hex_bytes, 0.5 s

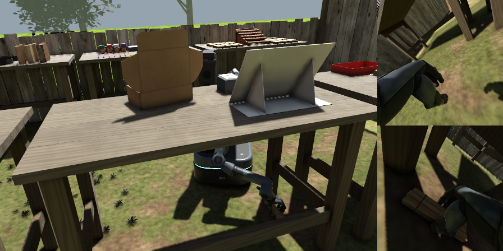R 531 1231 1390, -3 100 7, 96 1 27, 43, tips 17 18 123, 26 78 124, 6 78 124, -15 78 121. L 567 974 2332, 12 99 -8, -81 15 57, 30, tips 17 -24 123, 26 -70 124, 6 -70 124, -15 -70 121. Base. Camera 1249, -2 39 92, 100 4 0

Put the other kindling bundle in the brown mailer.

8227FC69E800800800B40800800800800800800800800800800800800800800800800800800B17800800800800800800800800800800800800800800800
